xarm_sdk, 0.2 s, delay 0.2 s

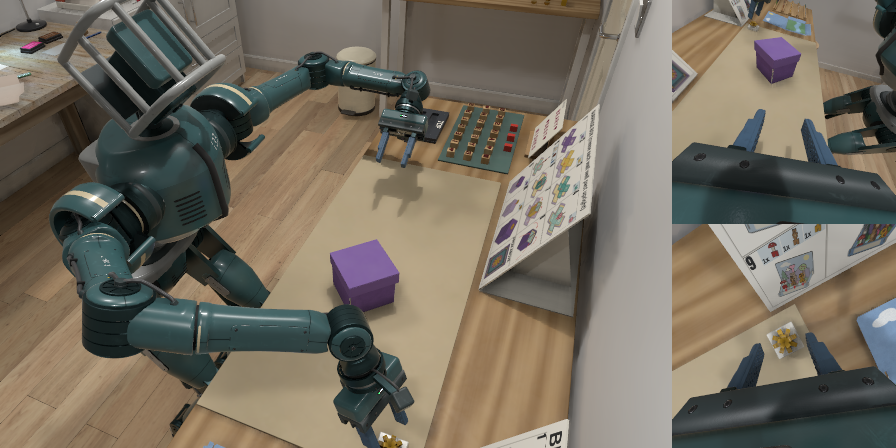R 629 -292 70, 35 -10 -93, -26 -96 1, 59. L 430 316 153, -1 -86 -51, -100 0 1, 51. Base. Camera 724 -663 837, -31 69 -66, 92 39 -3
right.set_servo_cartesian([628.5, -291.5, 70.3, 179.6, -21.6, -15.1])
right.set_gripper_position(458)
left.set_servo_cartesian([429.6, 316.0, 153.5, 179.4, -59.5, -89.6])
left.set_gripper_position(398)
base.move(0.0, 0.0, 0.0)

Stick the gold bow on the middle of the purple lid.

right.set_servo_cartesian([630.1, -292.5, 60.6, 179.5, -21.7, -15.1])
left.set_servo_cartesian([429.5, 316.0, 153.6, 179.4, -59.5, -89.6])
